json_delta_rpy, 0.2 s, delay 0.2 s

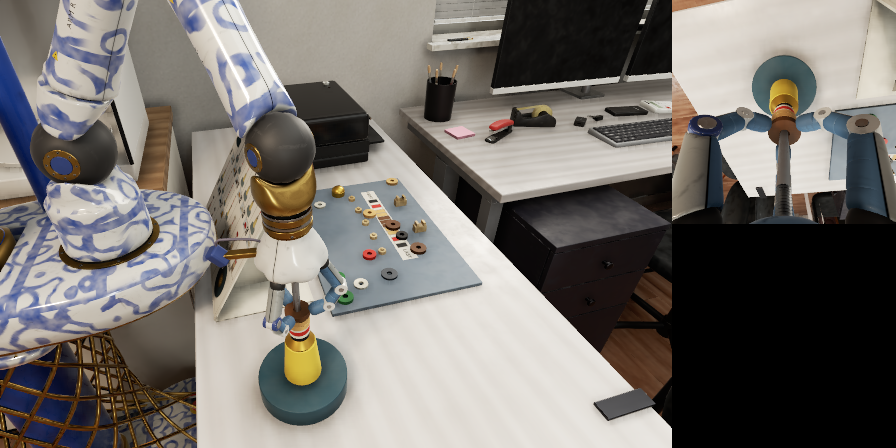R 337 -256 165, 1 0 -100, 62 79 0, 31, tips 0 -24 133, 21 11 133, -21 11 133. Base. Camera 284 -670 607, 21 79 -57, 96 -27 -1

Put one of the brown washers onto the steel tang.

{"arm": {"grip": 0.27, "thumb": {"thumb_x": 0.0, "thumb_y": -3.8, "thumb_z": 0.3}, "index": {"index_x": 3.3, "index_y": 2.1, "index_z": 0.2}, "middle": {"middle_x": -3.3, "middle_y": 2.1, "middle_z": 0.4}}}
